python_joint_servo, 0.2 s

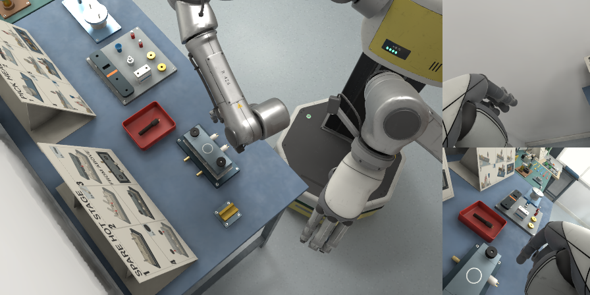R joints 87 68 -97 111 -95 102 -13, 476 -343 166, 1 0 -100, -32 -95 0, 50, tips 11 6 134, 16 96 135, 6 47 80, -11 43 71. L joints 96 24 -47 90 59 -110 73, 672 -54 493, 0 0 -100, -100 0 0, 104, tips 9 10 133, 25 -112 135, 7 -113 135, -11 -113 131. Torso joints 740. Camera 968 -124 1280, -36 -17 -92, -48 88 3
right.servo_j([1.511, 1.192, -1.698, 1.935, -1.665, 1.787, -0.221])
right.gripper.move(0.050)
right.move_thumb(0.011, 0.006, 0.134)
right.move_index(0.016, 0.096, 0.135)
right.move_middle(0.006, 0.047, 0.080)
right.move_ring(-0.011, 0.043, 0.071)
left.servo_j([1.669, 0.426, -0.829, 1.576, 1.024, -1.912, 1.271])
left.gripper.move(0.104)
left.move_thumb(0.009, 0.010, 0.133)
left.move_index(0.025, -0.112, 0.135)
left.move_middle(0.007, -0.113, 0.135)
left.move_ring(-0.011, -0.113, 0.131)
torso.move(0.740)

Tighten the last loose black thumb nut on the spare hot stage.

right.servo_j([1.537, 1.238, -1.698, 2.036, -1.717, 1.789, -0.311])
right.move_index(0.016, 0.097, 0.135)
left.servo_j([1.669, 0.426, -0.829, 1.576, 1.023, -1.911, 1.270])
